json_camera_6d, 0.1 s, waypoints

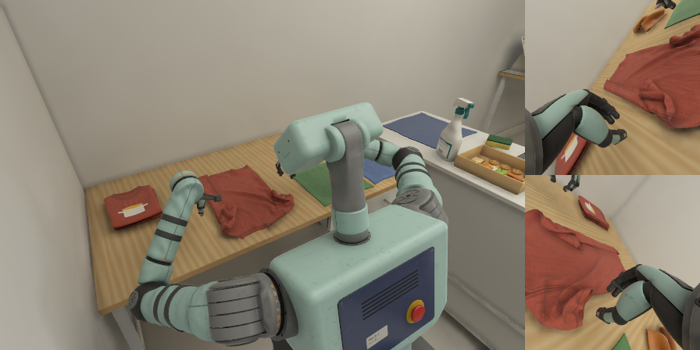R 90 -2 1148, -4 81 58, -90 -28 33, 31, tips 13 18 104, 18 61 105, 3 61 105. L -198 112 996, 3 78 62, 16 61 -78, 20, tips 12 -23 104, 18 -55 105, 4 -55 105. Base. Camera 1523, -4 -84 -55
{"right": {"position": [0.090, -0.002, 1.148], "rotation": [-0.432, 0.508, -0.745, -0.901, -0.280, 0.331], "gripper": 0.031, "thumb": [0.013, 0.018, 0.104], "index": [0.018, 0.061, 0.105], "middle": [0.003, 0.061, 0.105]}, "left": {"position": [-0.198, 0.112, 0.996], "rotation": [0.987, -0.122, 0.107, 0.159, 0.608, -0.778], "gripper": 0.020, "thumb": [0.012, -0.023, 0.104], "index": [0.018, -0.055, 0.105], "middle": [0.004, -0.055, 0.105]}, "base": [0.000, 0.000, 0.000]}

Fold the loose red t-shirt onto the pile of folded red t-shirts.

{"right": {"position": [0.092, -0.003, 1.150], "rotation": [-0.428, 0.508, -0.748, -0.903, -0.274, 0.331], "gripper": 0.030, "thumb": [0.013, 0.017, 0.105], "index": [0.018, 0.061, 0.105], "middle": [0.003, 0.062, 0.105]}, "left": {"position": [-0.193, 0.109, 1.000], "rotation": [0.985, -0.127, 0.114, 0.168, 0.607, -0.777], "gripper": 0.022, "thumb": [0.012, -0.021, 0.104], "index": [0.018, -0.057, 0.105], "middle": [0.004, -0.057, 0.105]}, "base": [0.000, 0.000, 0.000]}
